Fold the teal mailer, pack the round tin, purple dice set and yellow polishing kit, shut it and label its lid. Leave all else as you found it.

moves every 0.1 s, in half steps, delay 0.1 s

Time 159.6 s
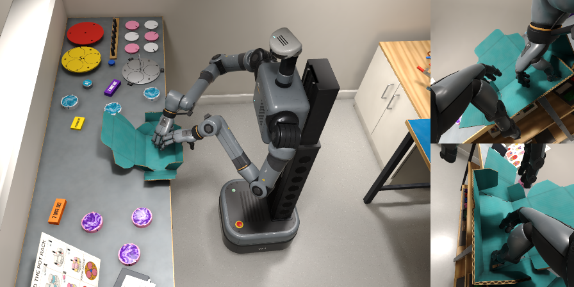C552 R463881552498600501451500413057t516510623i527583625m506584625r484583621e526838646 L478859529477597500597523503096t518523616i530384617m506383618r481385616e574868485

Rt504499501 L474502479502490484500i501490492m500490492e452484484
L475502477502488484500t500503496r499495495e458486494
L475502476502488484500t500502498
Rm500499500 L475502477502490484500
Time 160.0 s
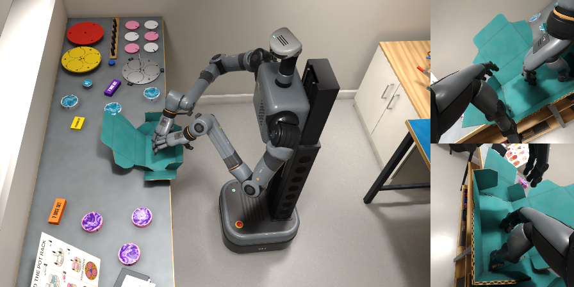C552 R463881552498600501451500413057t518510624i527583625m506584625r484583621e526838646 L473859524489599500599511511096t517536607i532372608m506371609r480372606e565865483

Rt503499500 L475502477502490484500t500500499e462484495
L475502477502490484500e459480482
Rt502499500 L473504477502490484500t500499500e462480489
L474504479501490486500
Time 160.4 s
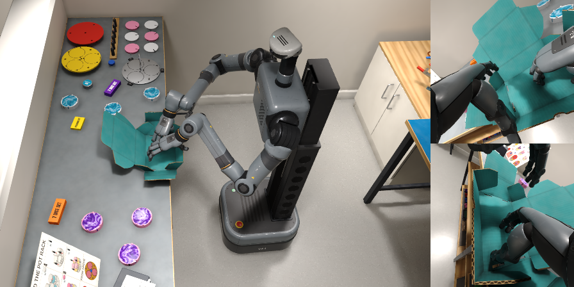C552 R463881552499600501451500413057t518510624i527583625m506584624r484583621e526838645 L469860519501600501598499518096t517536607i532371607m506370608r480371605e556862483

L473504483500492490500
L472506489499496494500
L470510495500498498500
Rm500498501 L468512496
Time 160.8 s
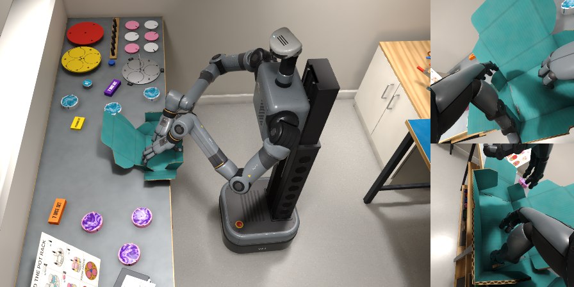C552 R463881552499600501450500413057t517510624i527583625m506584624r484583621e526838646 L463861516508600502597491523096t517535607i532371607m506370608r480371605e550859483

L470510497
Rt502500501 L476512496
L484516498
R505524503t501500500m500499500 L492520498
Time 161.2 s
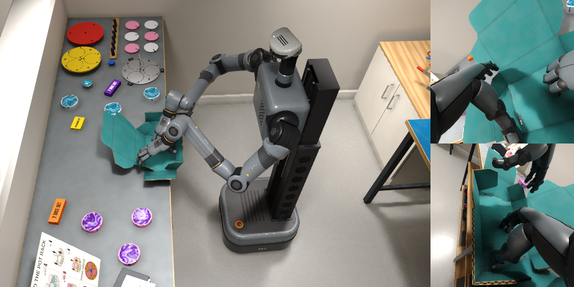C552 R463881552498600501450500413057t517510624i527583625m506583625r484583621e526838646 L458863515508600502597492524096t517535607i532371607m506370608r480371605e548857484

Rt501500500 L499522498
L500514498
hold
hold
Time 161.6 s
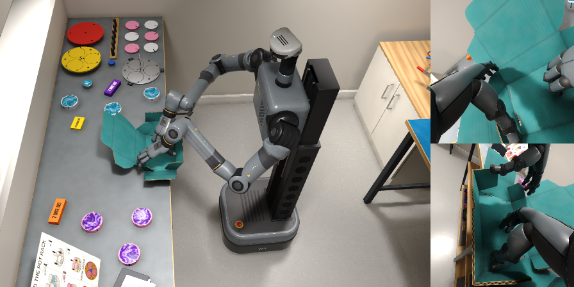C552 R463881552498600501450500413057t517510624i527583625m506583625r484583621e526838645 L458866515508600502597492524096t517535607i532371607m506370608r480371605e549858484

hold
hold
Rt501501500 L496502501
L496504501
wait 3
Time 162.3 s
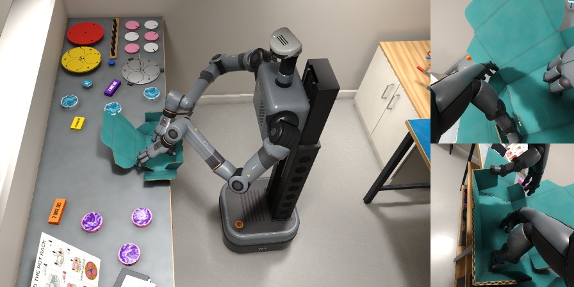C552 R463881552498600501450500413057t517510623i527583625m506583625r484583621e526838645 L458867515508600502597492524096t517535607i532371607m506370608r480371605e549858484

L494506499
L492510498
L495508497
Rt500501501
Lm500500501
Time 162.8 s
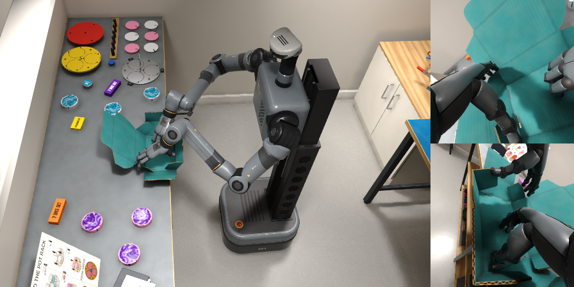C552 R463881552498600501450500413057t517510623i527583625m506583625r484583621e526838645 L457868515508600502597492524096t517535607i532371607m506370608r480371605e549858483

Rt500502501
hold
Rt501501500 Lm500501501
hold
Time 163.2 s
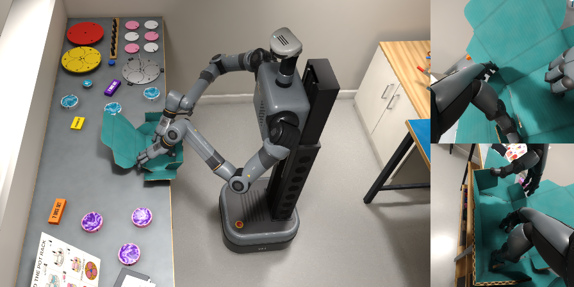C552 R463881552499600501450500413057t516510624i527583625m506583625r484583621e526838645 L457868514507600502597492524096t517535607i532371607m506369608r480371605e549858483

L494502501m500502501
L494502499
L498504500
L504508499
L508508502500502498500
